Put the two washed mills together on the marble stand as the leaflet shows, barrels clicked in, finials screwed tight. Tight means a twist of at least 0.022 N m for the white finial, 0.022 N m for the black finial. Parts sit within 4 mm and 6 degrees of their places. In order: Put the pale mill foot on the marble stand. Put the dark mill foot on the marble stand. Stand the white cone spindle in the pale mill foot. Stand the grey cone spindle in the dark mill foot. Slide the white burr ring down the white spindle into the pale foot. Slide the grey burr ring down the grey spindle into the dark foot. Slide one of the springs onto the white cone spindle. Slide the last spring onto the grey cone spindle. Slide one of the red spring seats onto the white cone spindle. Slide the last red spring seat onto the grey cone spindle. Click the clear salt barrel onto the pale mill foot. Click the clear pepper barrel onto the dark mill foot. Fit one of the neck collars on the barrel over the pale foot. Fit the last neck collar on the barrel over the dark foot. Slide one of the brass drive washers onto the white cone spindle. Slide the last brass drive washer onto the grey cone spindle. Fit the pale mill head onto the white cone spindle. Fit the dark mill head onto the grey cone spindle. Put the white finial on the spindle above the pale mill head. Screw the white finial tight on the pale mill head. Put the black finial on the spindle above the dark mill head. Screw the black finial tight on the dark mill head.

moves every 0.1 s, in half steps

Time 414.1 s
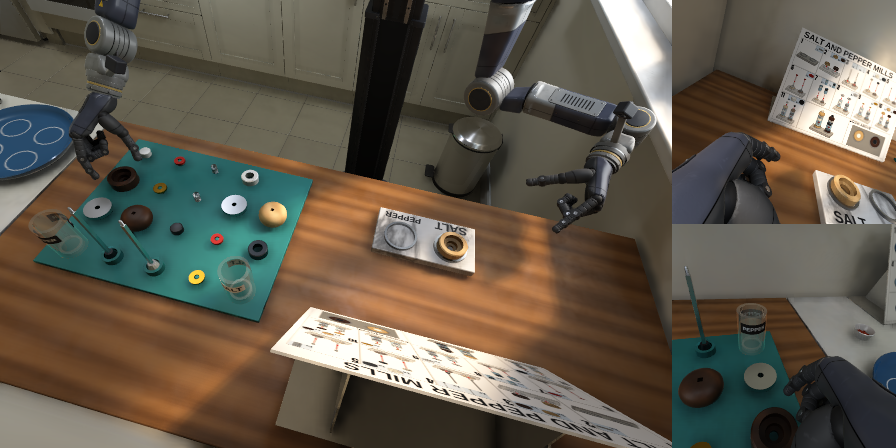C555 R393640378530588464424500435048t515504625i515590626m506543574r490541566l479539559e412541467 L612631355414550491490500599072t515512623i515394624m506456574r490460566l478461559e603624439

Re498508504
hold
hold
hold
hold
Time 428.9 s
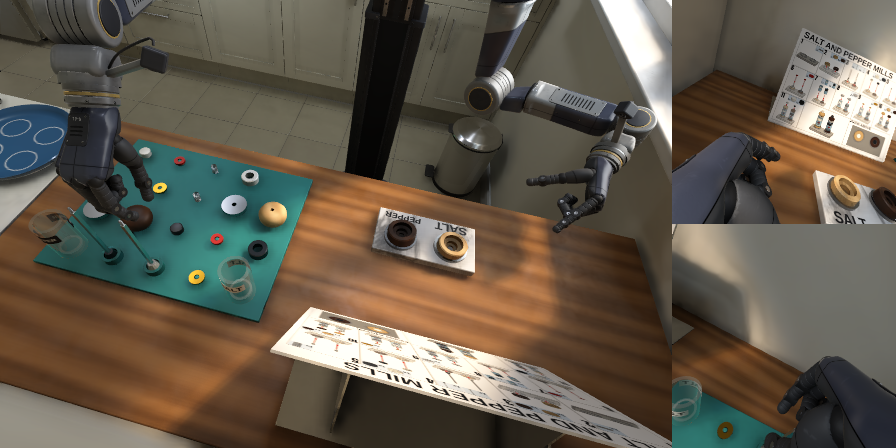C555 R431606327521598495475500403011t515528625i515565625m506544575r490540566l479539560e423567433 L613631355414550491490500599072t515512623i515394624m506456574r490460566l478461559e603624439

R434506492e506496490
R458520496
R482516498
R496506502498500502500
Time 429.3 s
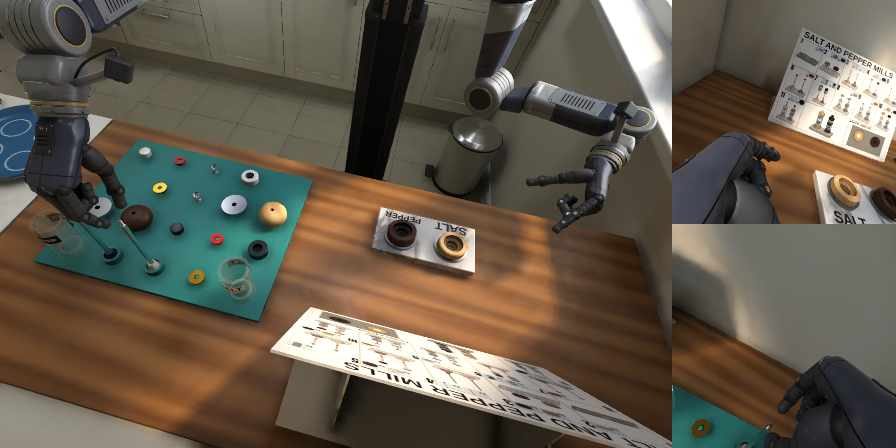C555 R423609325521598495475500403011t515528625i515565625m506544575r490540566l479539560e424568431 L612631355414550491490500599072t515512623i515394624m506456574r490460566l478461559e603624439

hold
hold
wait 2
R502498502
R504498502
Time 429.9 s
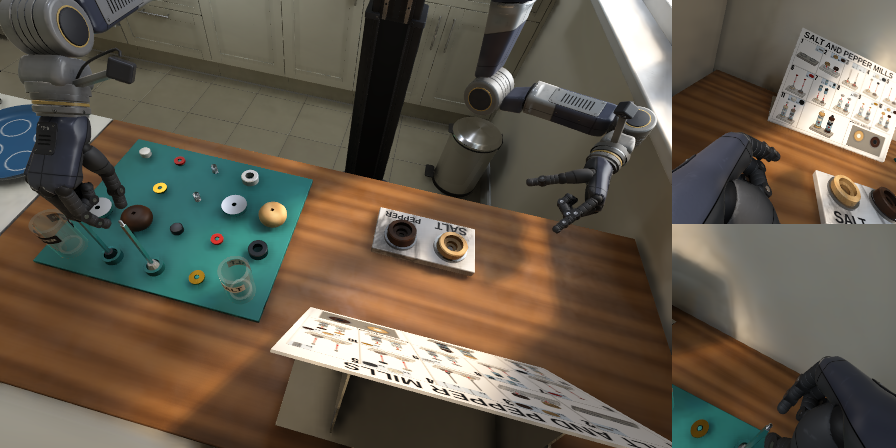C555 R423609325520598494475500403011t515528625i515565625m506544575r490540566l479539560e424568432 L612631355414550491490500599072t515512623i515394624m506456574r490460566l478461559e603624439

hold
hold
hold
R512482504
R530468506
